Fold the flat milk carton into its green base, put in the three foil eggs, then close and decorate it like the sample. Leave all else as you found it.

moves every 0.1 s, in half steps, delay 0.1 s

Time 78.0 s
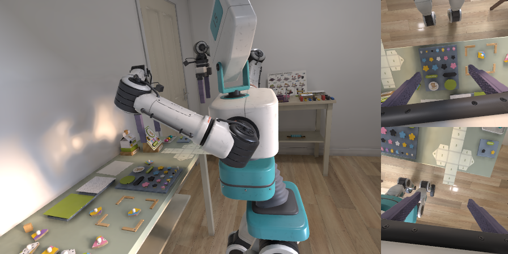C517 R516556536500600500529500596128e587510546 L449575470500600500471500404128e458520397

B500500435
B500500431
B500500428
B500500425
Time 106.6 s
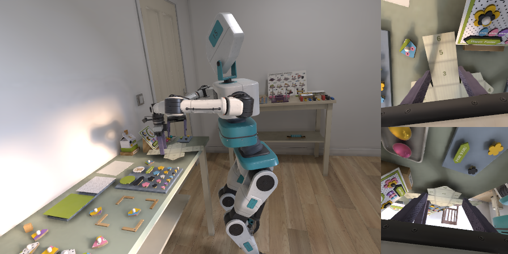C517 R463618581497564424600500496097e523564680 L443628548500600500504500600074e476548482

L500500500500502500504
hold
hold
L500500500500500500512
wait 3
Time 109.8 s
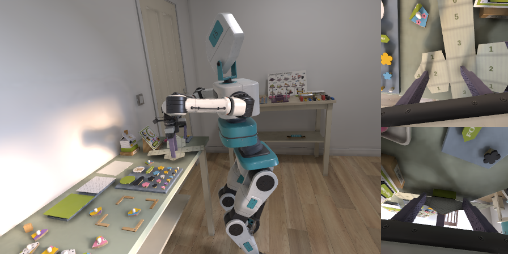C517 R462623565497565424600500496097e511566673 L461628535499600501505500600086e480544464

R496508454
R498508467498500501494
R499506480e484496488
R500502491e493494495
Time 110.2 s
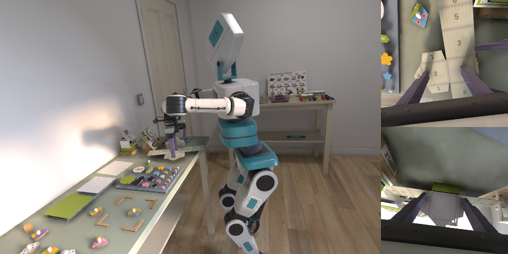C517 R462624555497564424600500496098e504567669 L461628535500600501505499600086e480544464

R499500494
R500502496
R501502497502500499494
hold
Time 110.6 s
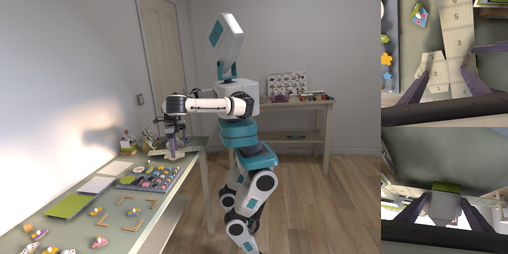C517 R462624554497564423600500496092e503566668 L461628535499600501505499600086e480544464

R499500498500500500500
R499500498500500500494
hold
R500500500500500500494
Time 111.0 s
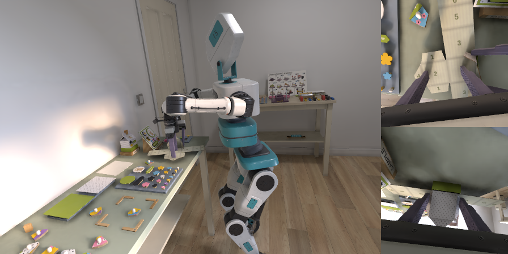C517 R462624553497565424600500496080e503566668 L461628535499600501505499600086e480544464

hold
R500502500500500500494
hold
R500502500500500500497
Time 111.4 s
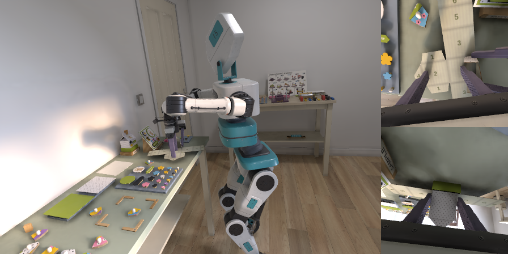C517 R462624553497565424600500496069e503566668 L461628535500600501505499600086e480544464

hold
R502500499500500500540
R502500499500500500540
R502500499499500498540
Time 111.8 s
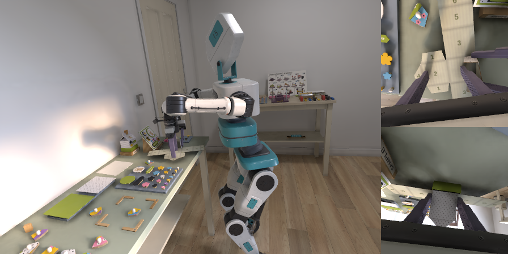C517 R462624553497565424600500496067e503566668 L461628535500600501505499600086e480544464

R502502499499498498540
R498500501500500500532
hold
R498500501500500500500
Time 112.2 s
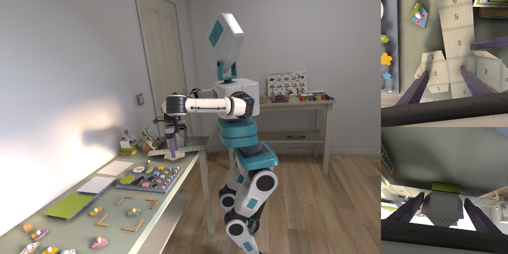C517 R462624553497564424600500496107e503566668 L461628535500600501505499600086e480544464

hold
hold
hold
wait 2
R501474520
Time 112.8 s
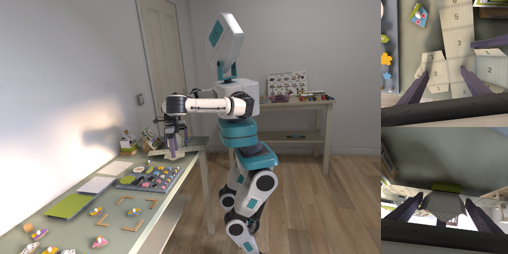C517 R462624553497564424600500496114e503566668 L461628535500600501505499600086e480544464

R501446540
R500430547509500500500
R504428541520498499500 L500500500
R502434529530498500500 L499472498499498498500
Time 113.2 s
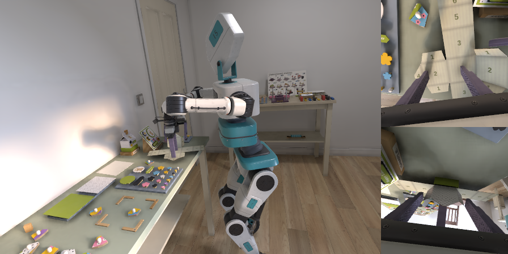C517 R462615560497566425600500496114e507562672 L461628535500600501505499600086e480544464

R500444516534496500494 L499446498501496497512
R502462504531488504500 L500452496506486494500
R503482494524476507494e461466464 L502476490510476488500
R502494487516470509500e466474466 L502494487512470484500
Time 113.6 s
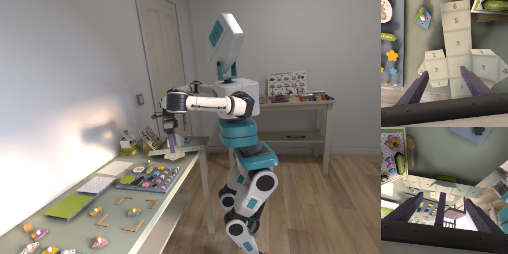C517 R463603564499581442600502501114e503552668 L461620535502600502500498600087e482541462

R501500486512466510500 L504502486514470484500
R504502486510466510494 L505506488515470485500
R501500486510466510500 L502504490513470486500
R501500486512466510494 L501504488512470484500
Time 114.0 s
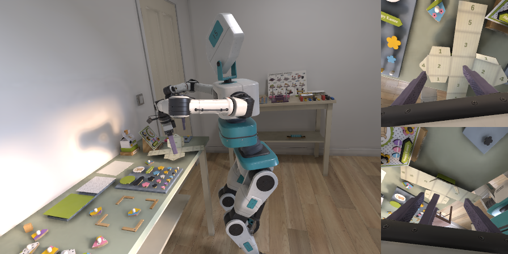C517 R463602562506587451596508525108e495548660 L462620532511598514477489597098e484544454

R501502486512466510500 L501504488515470485500
R501502486510466510500 L502506487515470485500
R502500487510466510494 L503504489512470484500
R502500487510466510500 L502504490512470484500
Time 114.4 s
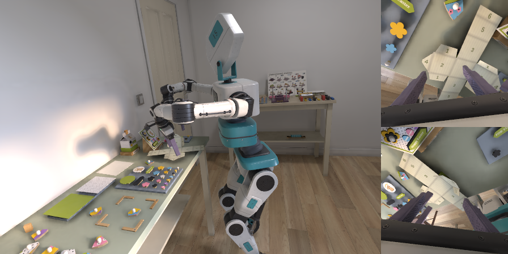C517 R463602559511592461586511550102e489546652 L462621529517595528454483587098e488549446

R500500487510468510494 L499504489513470486500
R500500487513468511500 L498504488513468486500
R500500487513466511494 L499504489515468485500
R501502486510466510500e485484463 L501502488515470485500
